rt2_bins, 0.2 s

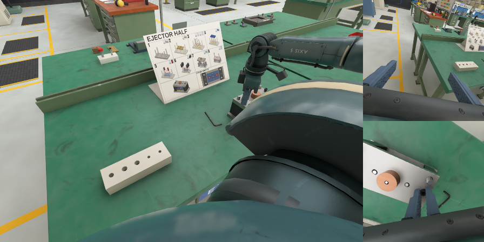R 266 -595 102, 0 0 -100, -44 90 0, 11. L 277 391 265, 79 -53 -32, -56 -83 0, 110. Base. Head -46 45. Camera 86 -58 498, 49 -50 -71, -72 -70 0

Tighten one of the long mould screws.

0 128 128 128 128 128 128 255 128 128 128 128 128 128 0 128 128 128 128 128
